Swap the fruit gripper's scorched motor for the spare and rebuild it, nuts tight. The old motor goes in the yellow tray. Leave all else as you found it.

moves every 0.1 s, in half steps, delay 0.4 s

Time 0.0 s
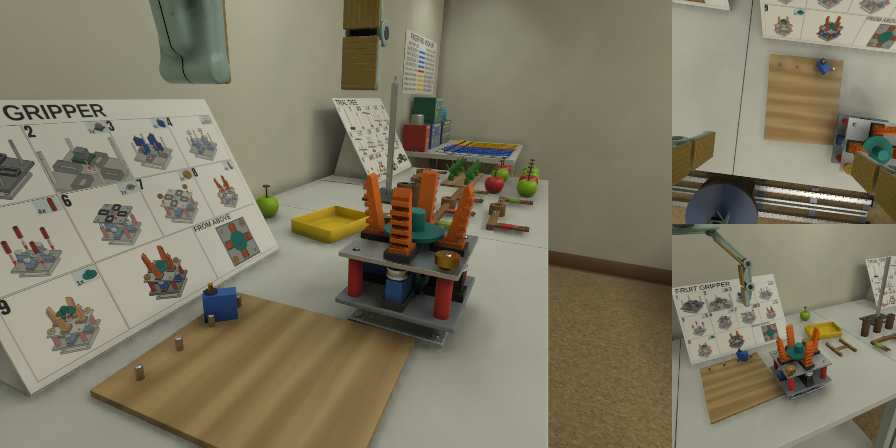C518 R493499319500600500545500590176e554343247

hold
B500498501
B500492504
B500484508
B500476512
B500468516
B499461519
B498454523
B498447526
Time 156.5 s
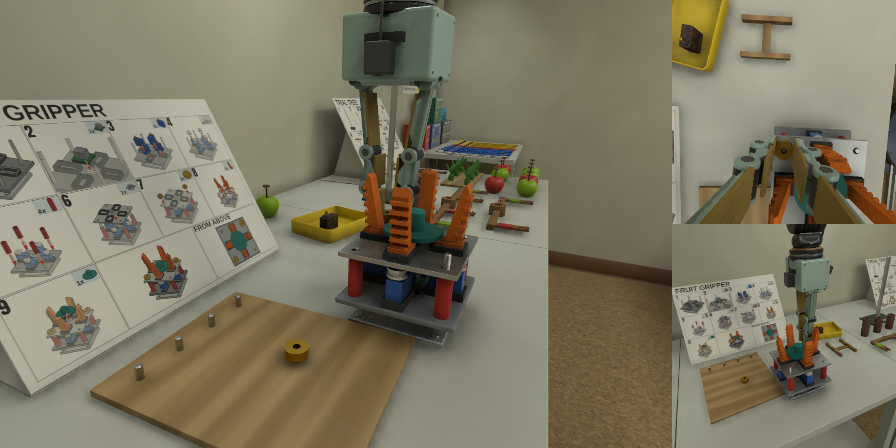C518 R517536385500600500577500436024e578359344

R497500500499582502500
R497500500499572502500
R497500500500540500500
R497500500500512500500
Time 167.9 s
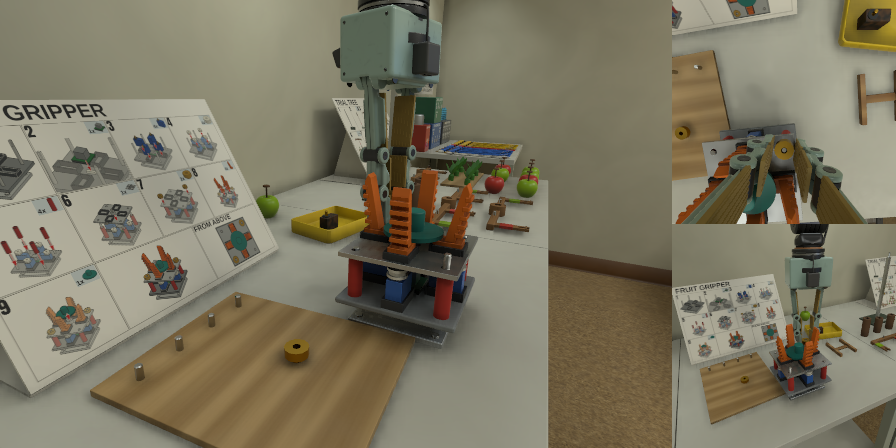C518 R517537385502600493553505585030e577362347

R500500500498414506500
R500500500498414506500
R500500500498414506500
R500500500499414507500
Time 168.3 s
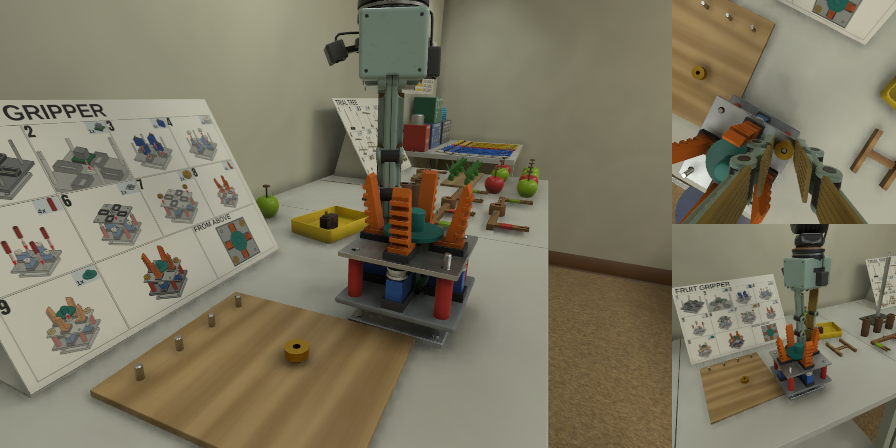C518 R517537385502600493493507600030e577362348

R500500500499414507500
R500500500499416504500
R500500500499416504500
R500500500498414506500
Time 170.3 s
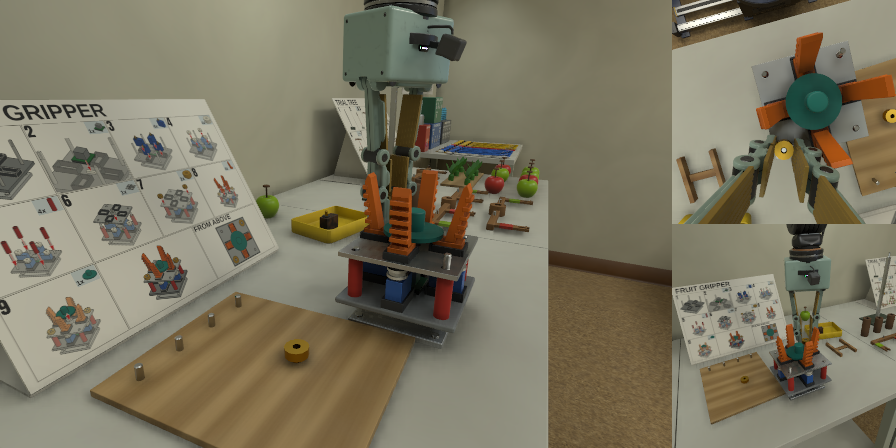C518 R517537385500600500423500437024e578359344

R500500500500586500500
R500500500500586500500
R500500500500586500500
R500500500500586500500
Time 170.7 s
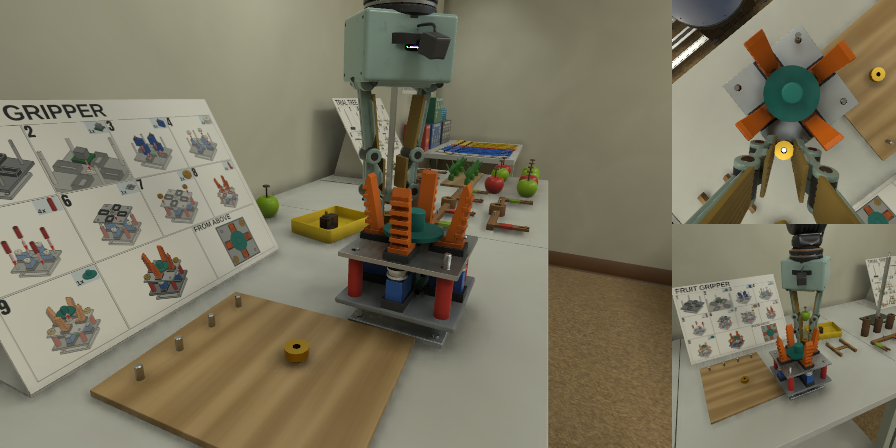C518 R517537385500600500401500484024e577359344

R500500500500586500500
R500500500500586500500
R500500500500586500500
R500500500500586500500
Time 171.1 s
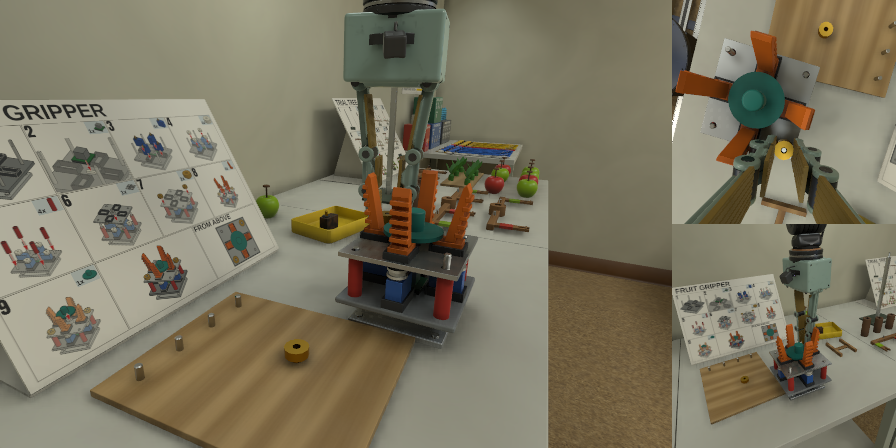C518 R517537385500600500411500545024e577359344

R500500500500586500500
R500500500500588500500
R500500500500586500500
R500500500500586500500
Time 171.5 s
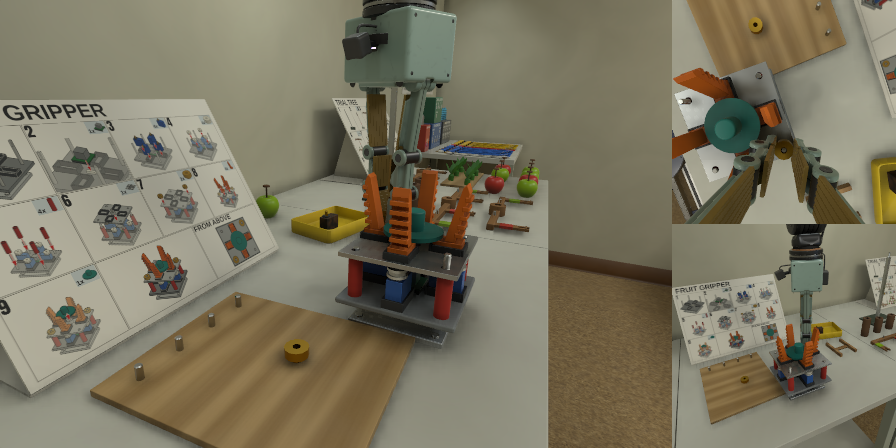C518 R517537385500600500454500589024e577359344

R500500500500586500500
R501500498500586500500
R501500498500586500500
R501500498500586500500
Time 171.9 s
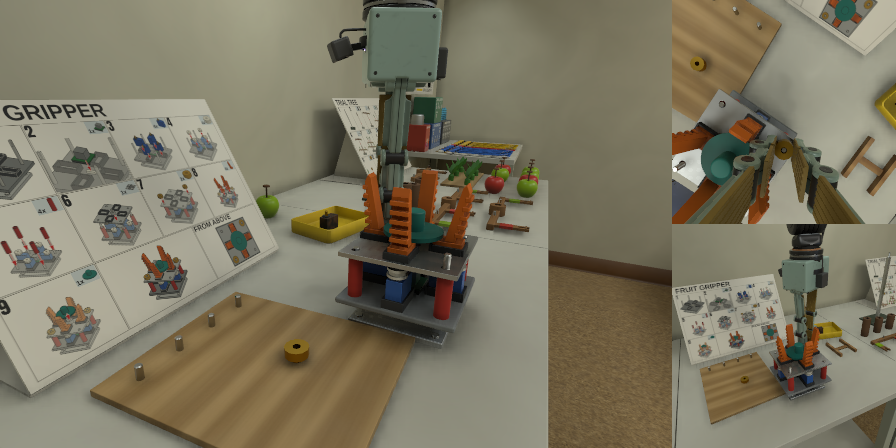C518 R517537385500600500515500599024e577359344

R500500500500586500500
R500500500500586500500
R500500500500586500500
R501500498500586500500
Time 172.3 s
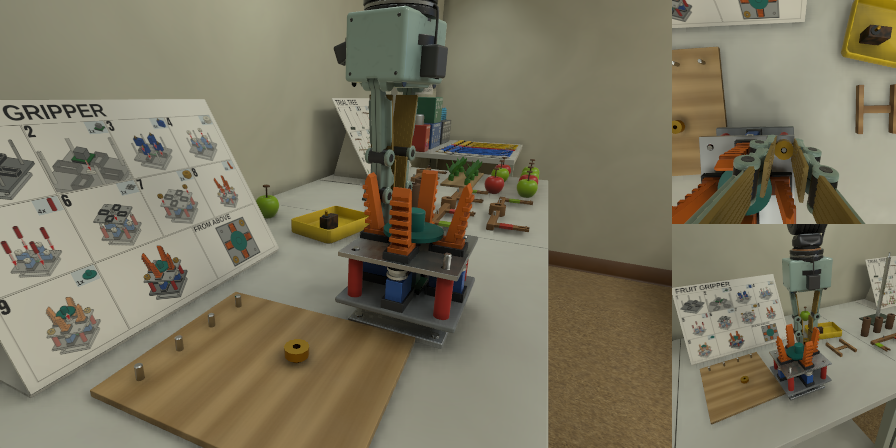C518 R517537385500600500570500572024e578359344

R501500498500586500500
R500500500500586500500
R500500500500586500500
R500500500500586500500
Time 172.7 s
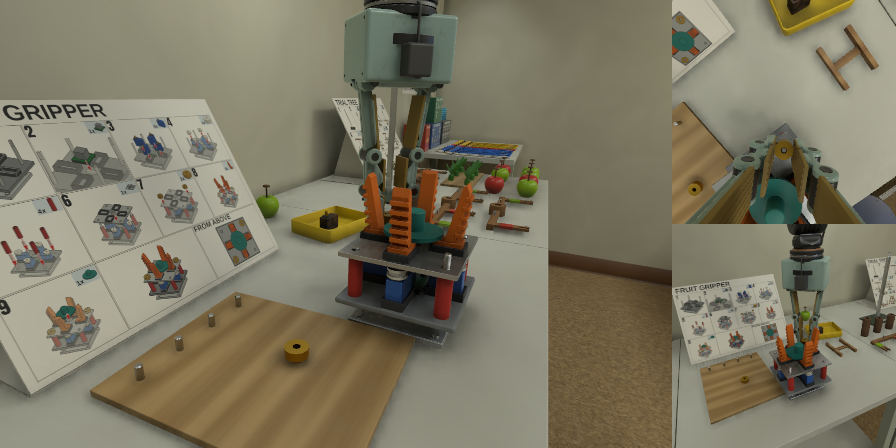C518 R517537385500600500598500517024e578359344

R500500500500586500500
R500500500500586500500
R500500500500584500500
R500500500500584500500
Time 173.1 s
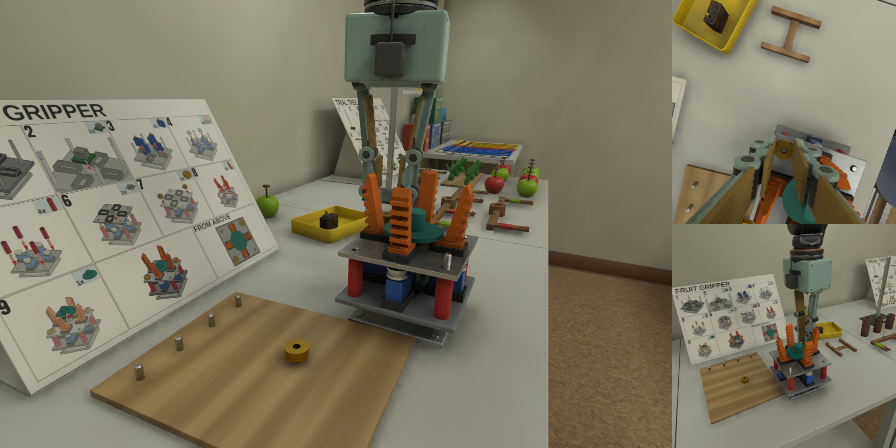C518 R517537385500600500590500456024e578359344

R500500500500584500500
R500500500500584500500
R500500500500582500500
R500500500500558500500
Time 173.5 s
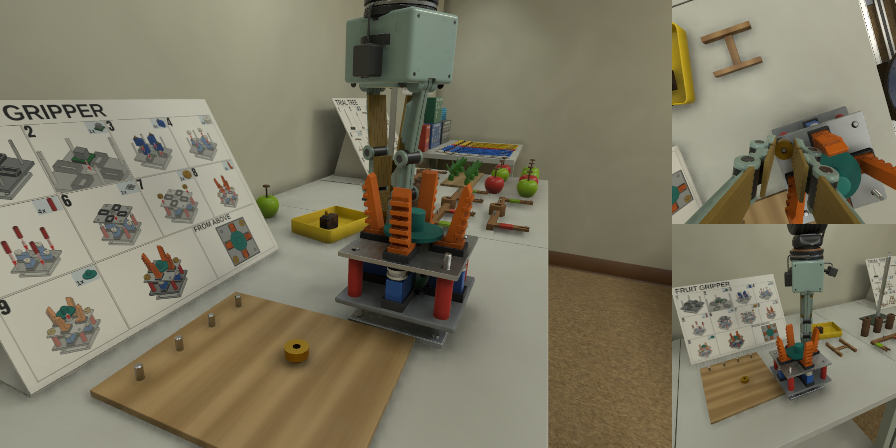C518 R517537385500600500548500412024e578359344

R500500500500526500500
hold
hold
R500500500500496500510
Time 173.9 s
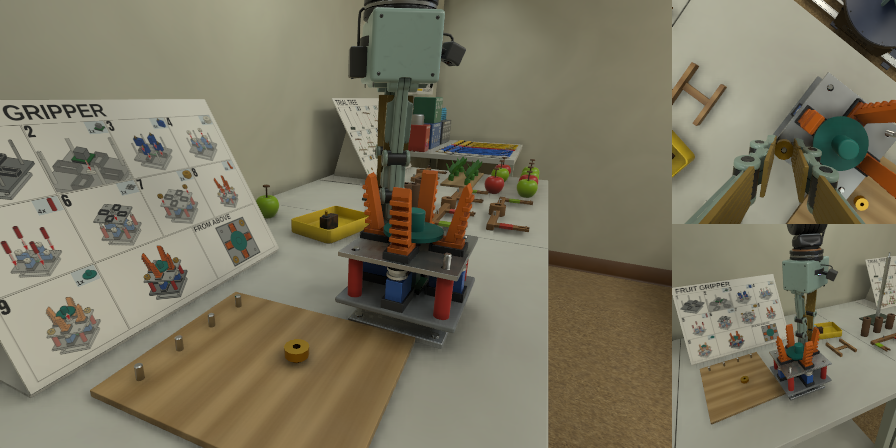C518 R517537385500600500496500400024e578359344

R500500500498488499506
R500500500496466499500
R499500502490446500500
R500500503487434500500
R499500502490428500500
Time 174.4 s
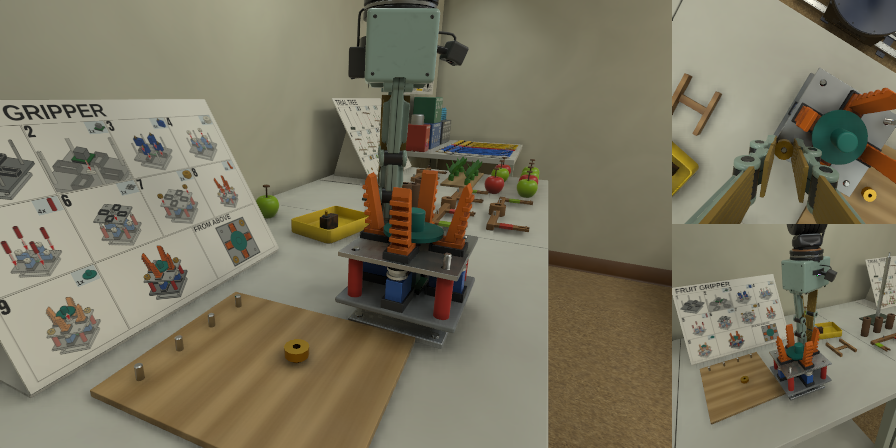C518 R517537385500600500495500400024e577359344

R500500500495422503500
R500500500498418506500
R502502501498414506500
R500500500498414506500
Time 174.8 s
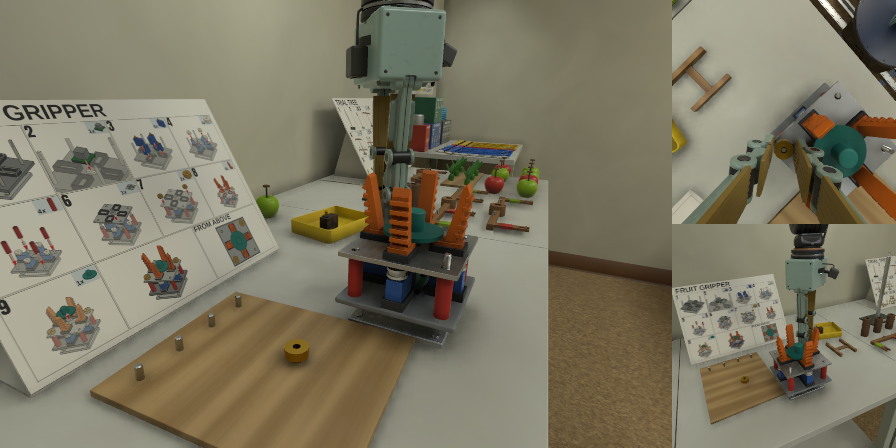C518 R517537385502600494534494406030e577362347

R500500500498414506500
R500500500498414506500
R500500500498414506500
R500500500498414506500
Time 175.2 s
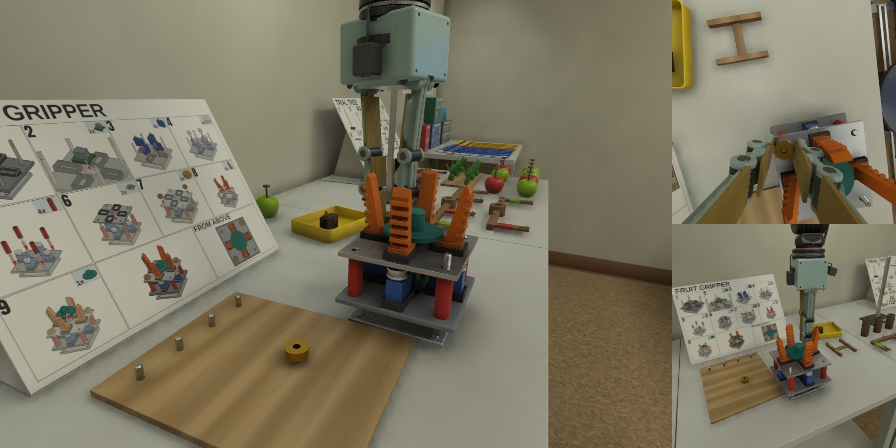C518 R517537385502600493581495442030e577362347

R502500501498414506500
R500500500499416504500
R500500500499416504500
R500500500498414506500
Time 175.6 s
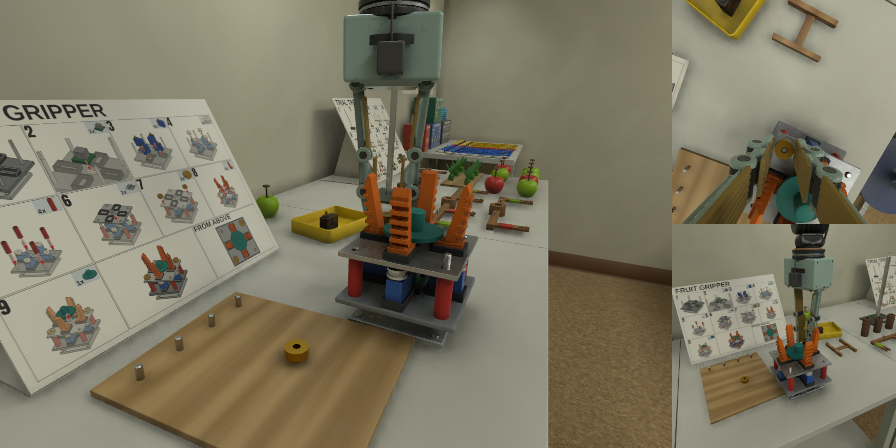C518 R517537385502600493600498500030e577362348

R500500500498414506500
R500500500498414506500
R500500500498414506500
R500502500498414506500
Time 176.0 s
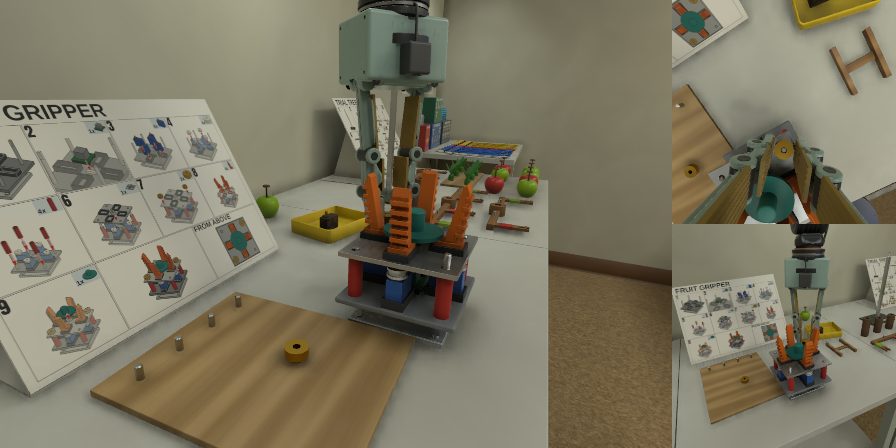C518 R517537385502600493581502558030e577362347

R500500500498414506500
R500498500498414506500
R500500500498416506500
R500502500498416506500
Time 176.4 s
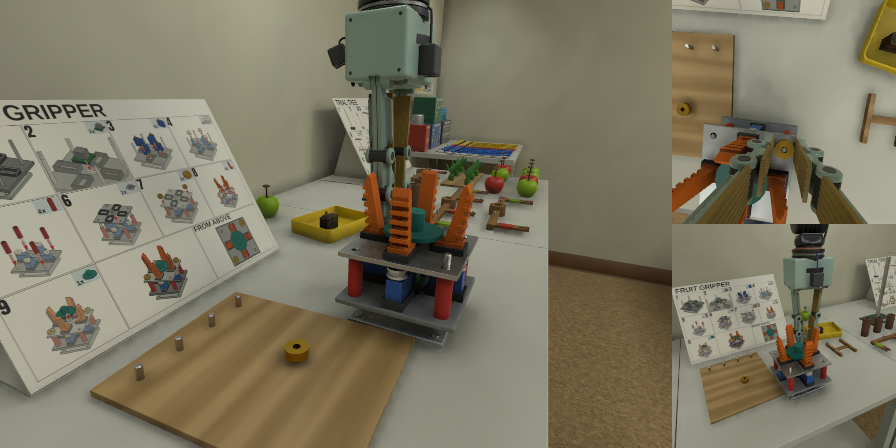C518 R517537385502600493532506595030e577362348

R500500500499414507500
R500500500499414507500
R500500500498414506500
R500500500499414504500
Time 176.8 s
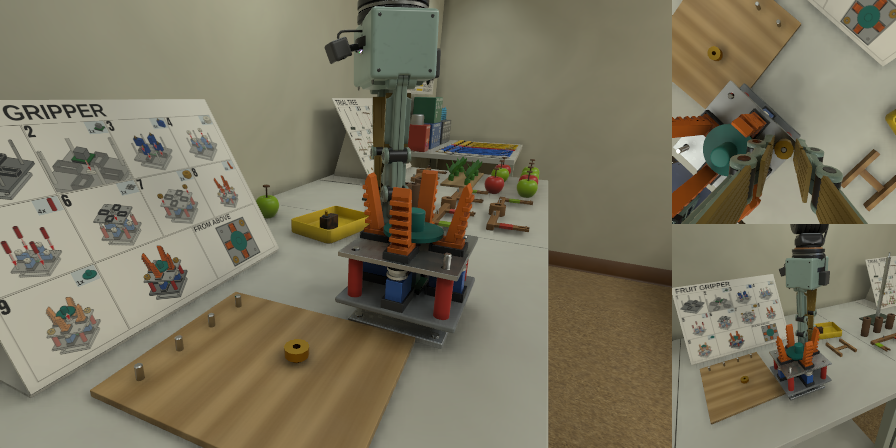C518 R517537385502600493471508595030e577362348

R500500500499414504500
R500500500498414506500
R500500500498416506500
R500500500498416506500
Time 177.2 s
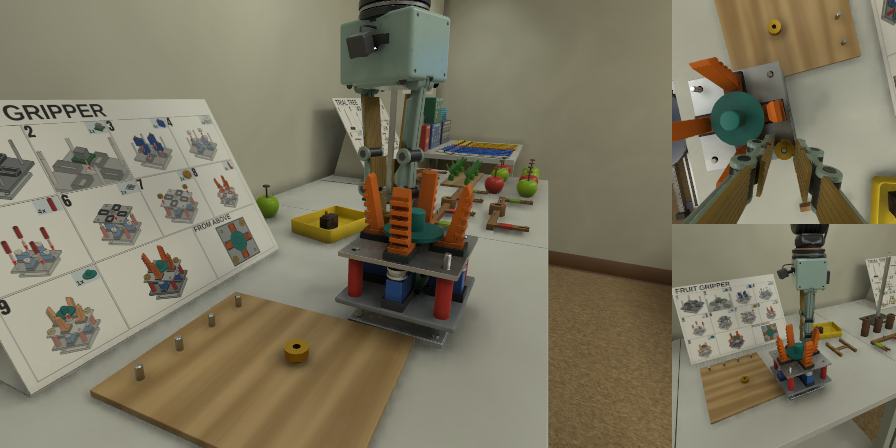C518 R517537385502600493420506560030e577362347

R500498500498414506500
R500500500503408505500
R501500498509404507500
R501500496512426507500
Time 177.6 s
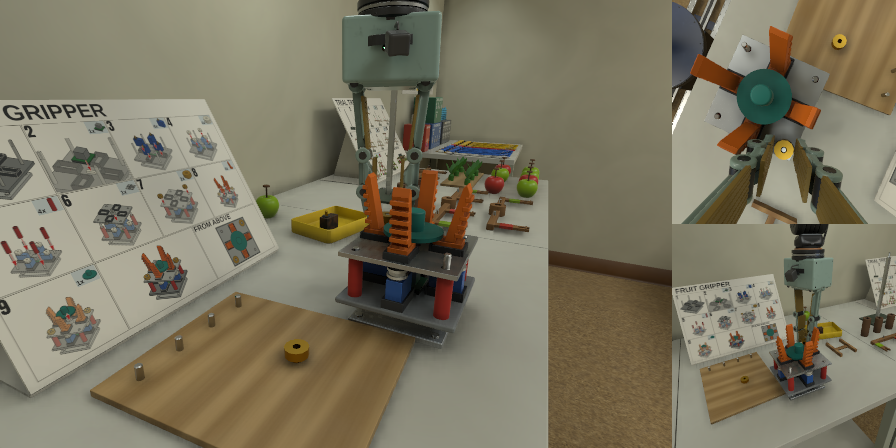C518 R517537385502600494400502502030e577362347

R501500498507464503500
hold
hold
R500500500500502500470
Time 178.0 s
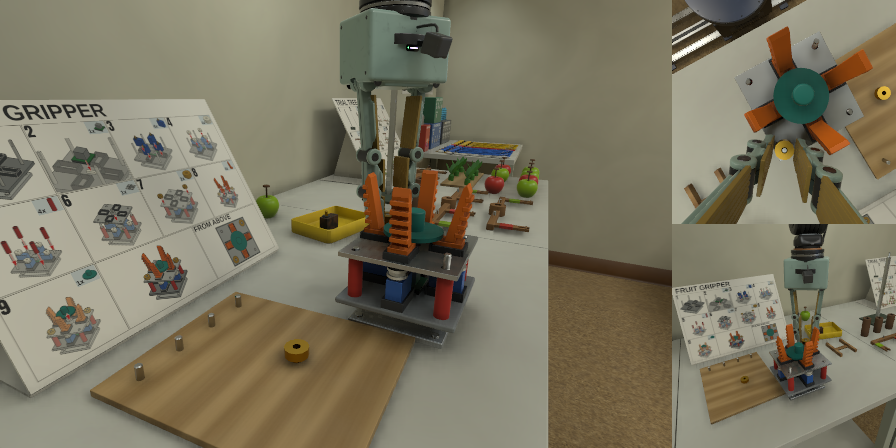C518 R517537385501600498420499440030e577360345

R500500500500504500500
R500500500500512500500
R500500500500538500500
R500500500500566500500
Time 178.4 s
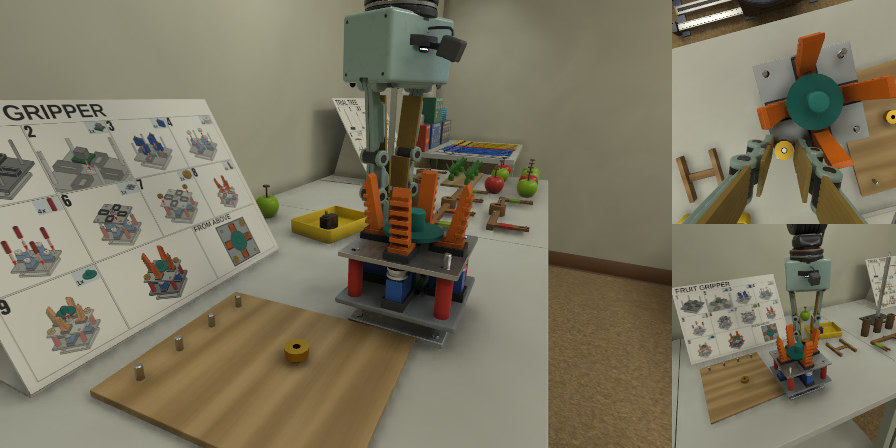C518 R517537385500600500425500434029e578359344

R500500500500582500500
R500500500500586500500
R500500500500586500500
R500500500500586500500
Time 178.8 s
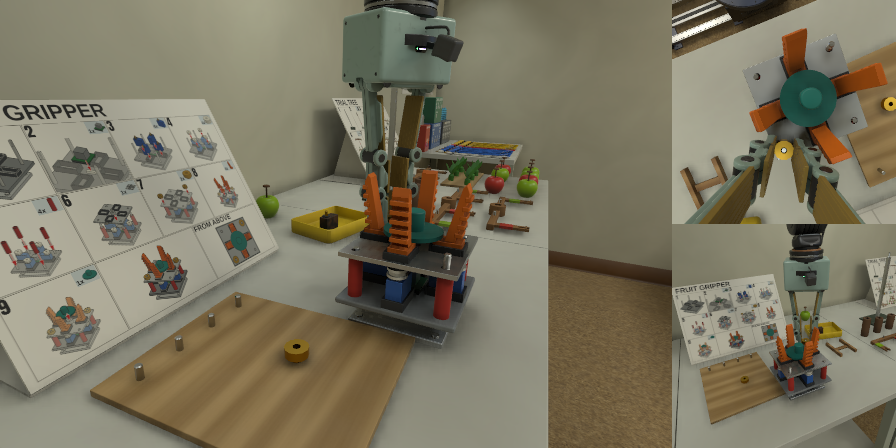C518 R517537385500600500411500455024e577359344

R500500500500586500500
R500500500500586500500
R500500500500586500500
R500500500500586500500
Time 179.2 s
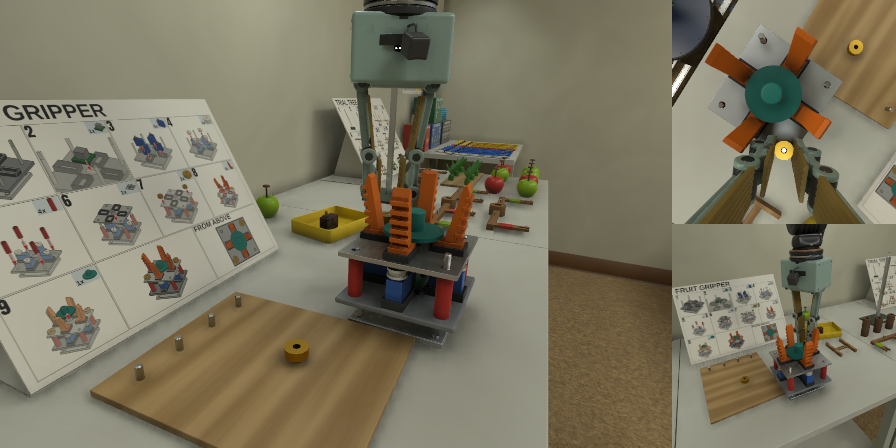C518 R517537385500600500401500516024e577359344

R500500500500586500500
R500500500500586500500
R500500500500586500500
R500500500500586500500
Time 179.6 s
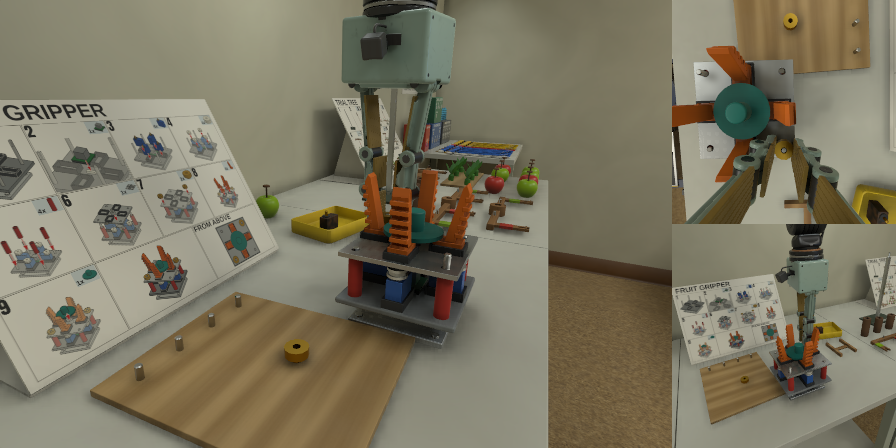C518 R517537385500600500429500571024e577360344

R500500500500586500500
R500500500500586500500
R500500500500586500500
R500500500500586500500
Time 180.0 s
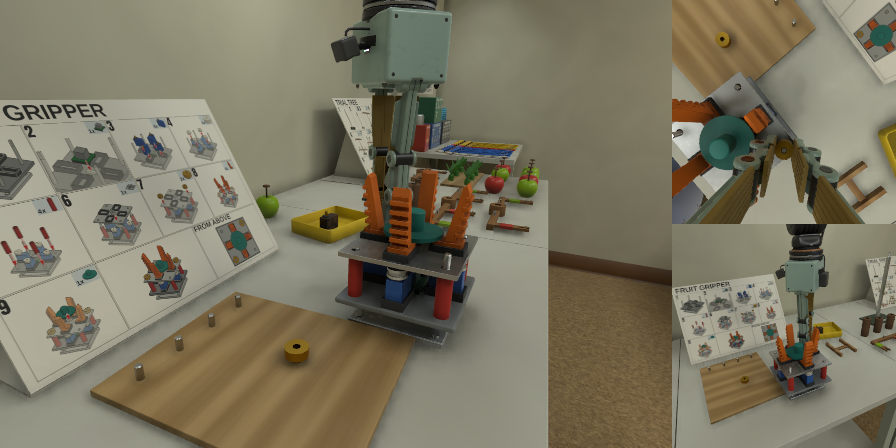C518 R517537385500600500484500599024e577360344

R500500500500586500500
R500500500500586500500
R500500500500586500500
R500500500500586500500
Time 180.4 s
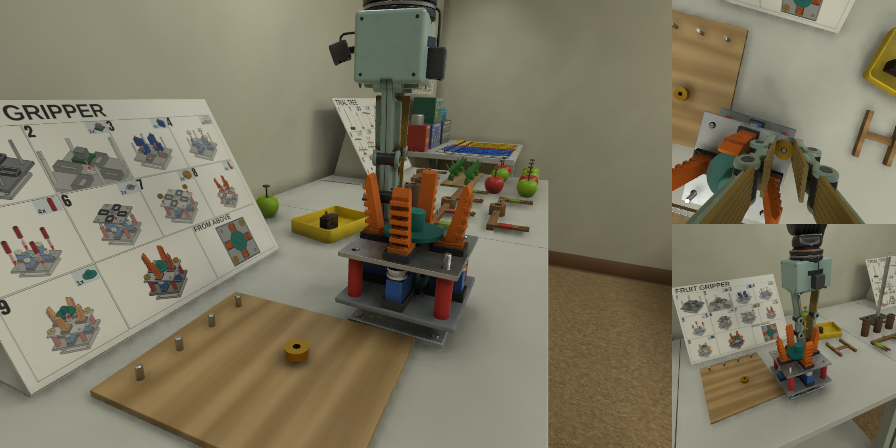C518 R517537385500600500544500590024e577360344

R500500500500586500500
R500500500500586500500
R500500500500586500500
R500500500500586500500
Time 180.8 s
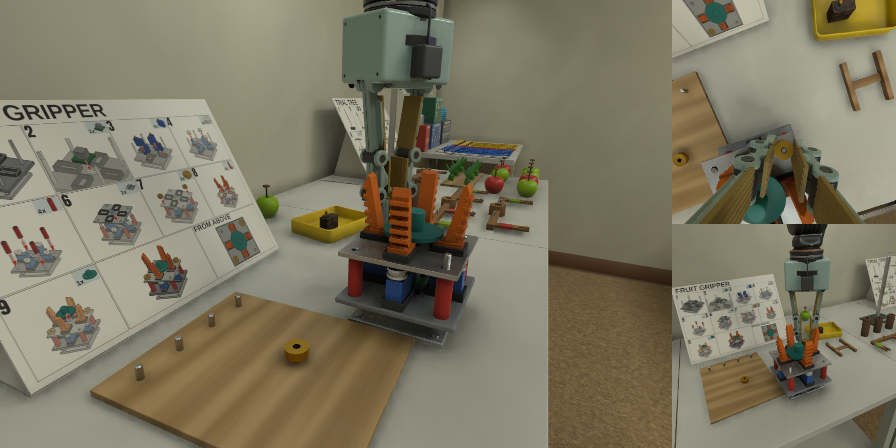C518 R517537385500600500588500547024e577360345

R500500500500586500500
R500500500500586500500
R500500500500584500500
R500500500500584500500
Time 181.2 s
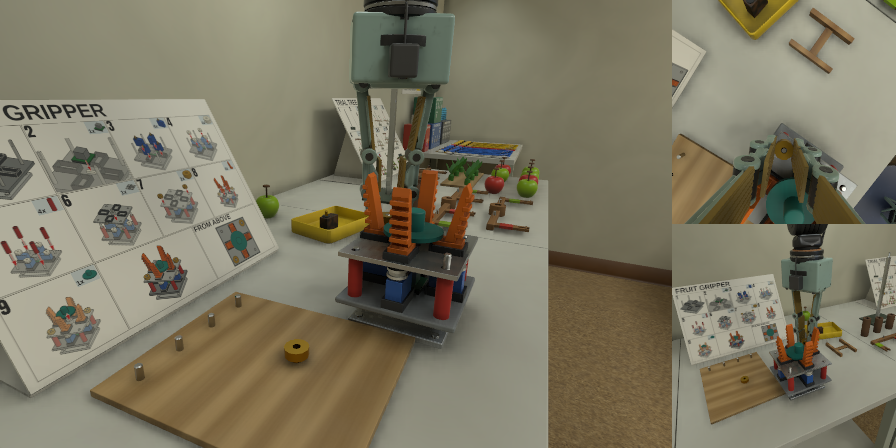C518 R517537385500600500599500486024e577360345

R500500500500584500500
R500500500500584500500
R500500500500584500500
R500500500500584500500
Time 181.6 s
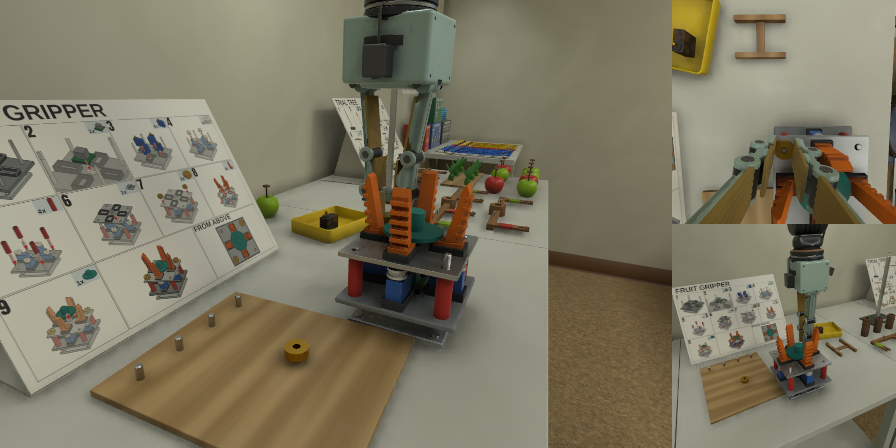C518 R517537385500600500573500432024e578359345

R500500500500584500500
R500500500500560500500
R500500500500526500500
hold
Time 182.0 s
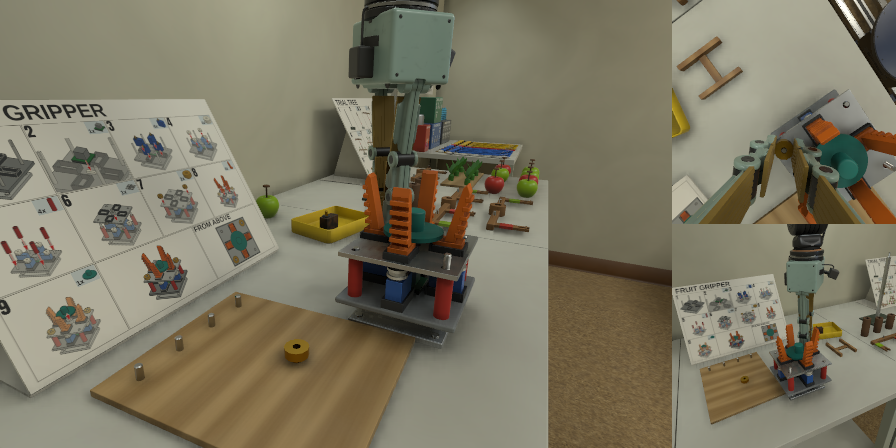C518 R517537385500600500521500402024e578359344

hold
R500500500500496500510
R500500500498488499506
R500500500496468499500
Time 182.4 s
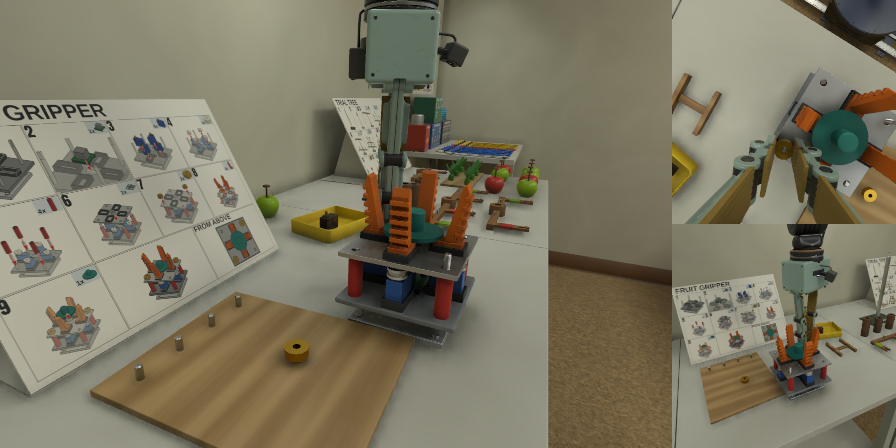C518 R517537385500600500494500400024e577359344

R499500502491448498500
R500500503488436498500
R499500502490428500500
R500500500495420503500
R500500500496416505500
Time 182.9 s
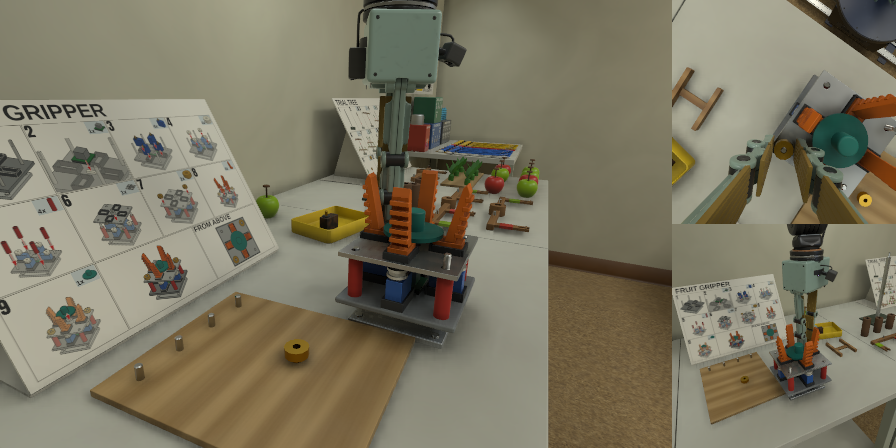C518 R517537384500600498509498400030e577360346

R502500501498416506500
R502502501498414506500
R500500500498414506500
R500500500498414506500
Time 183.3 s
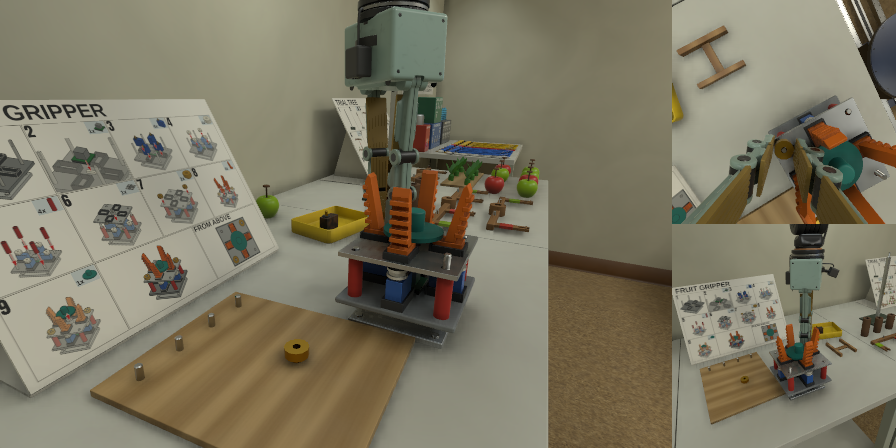C518 R517537385502600494559494420030e577362347

R500500500498414506500
R500500500498414506500
R500500500498416506500
R500500500498416506500
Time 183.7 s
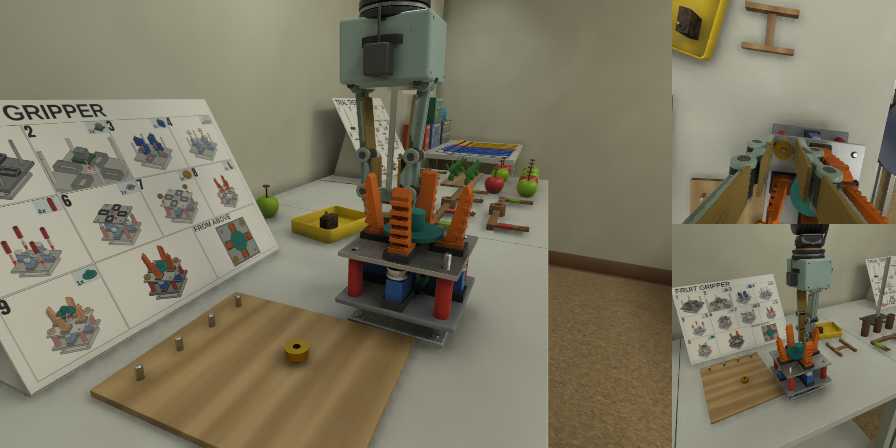C518 R517537385502600494595496469030e577362347

R500500500498414506500
R500500500499414504500
R500500500499414504500
R500500500498414506500
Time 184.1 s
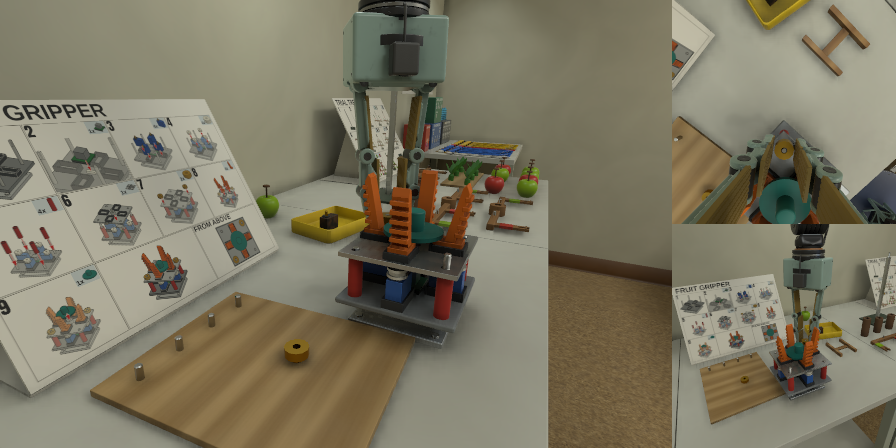C518 R517537385502600493595500530030e577362348

R500500500498414506500
R500500500498414506500
R500500500498414506500
R500502500498414506500
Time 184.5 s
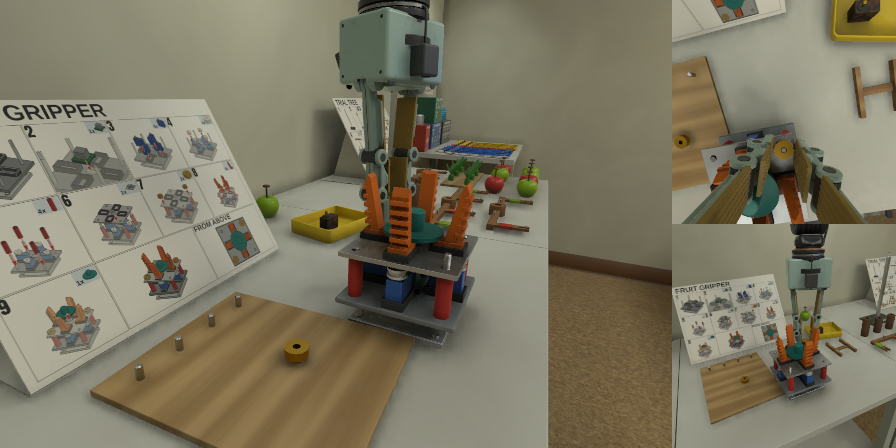C518 R517537385502600493560504580030e577362347

R500500500498416506500
R500498500498416506500
R500500500498414506500
R500502500498414506500
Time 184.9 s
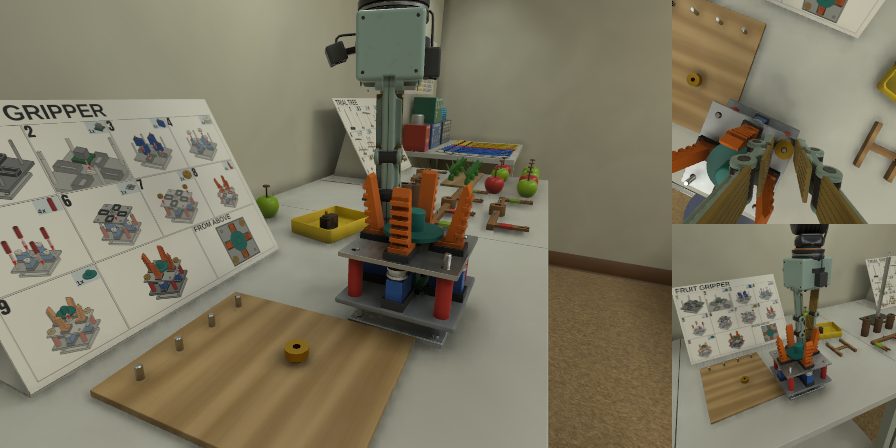C518 R517537385502600493501507600030e577362348

R500500500498414506500
R500500500499414507500
R500500500505410507500
R501500498512404507500
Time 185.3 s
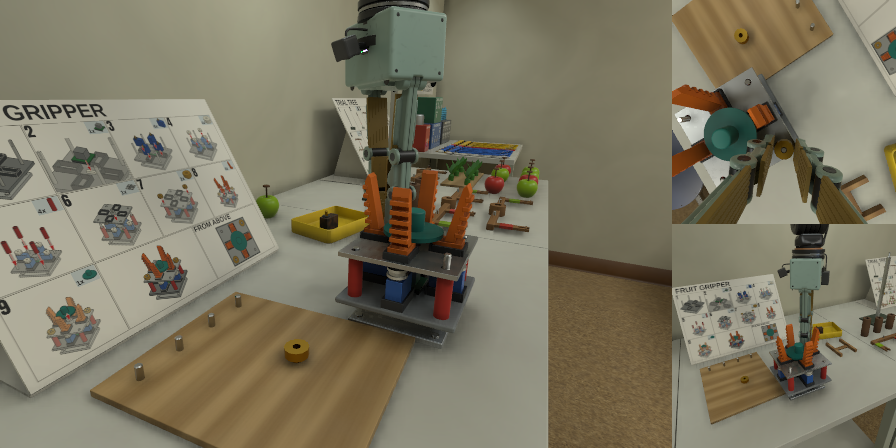C518 R517537385502600493443507582030e577362348

R500498497511426506500
R501498496506464502500
hold
R500500500
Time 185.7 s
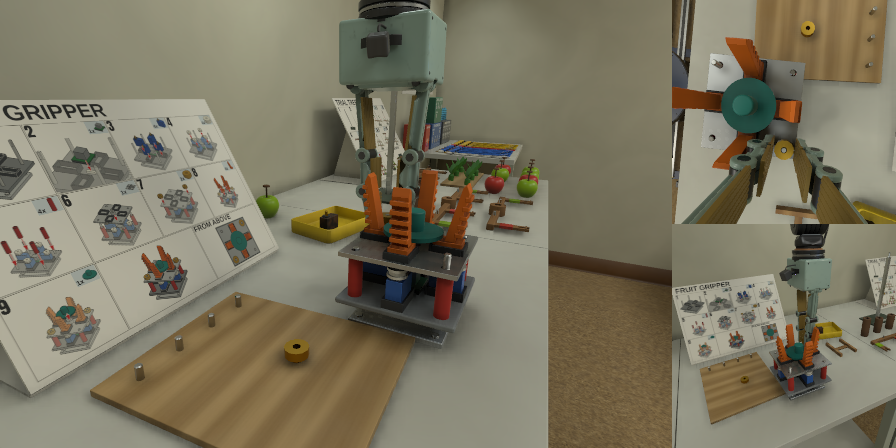C518 R517537385502600496405503531030e577361346

R500500500500500500470
R500500500500502500500
R500500500500506500500
R499500502500528500500
